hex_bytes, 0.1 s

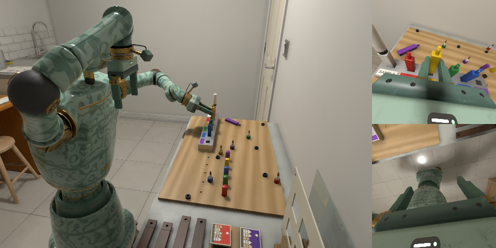R -183 249 708, 0 100 0, -19 0 -98, 110. L 123 474 1125, 89 42 -16, -18 0 -98, 21. Base. Camera 590, 0 43 90, 100 1 0

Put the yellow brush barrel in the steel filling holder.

8008008008008008000007EE80B8117CD81A81DD52800800800
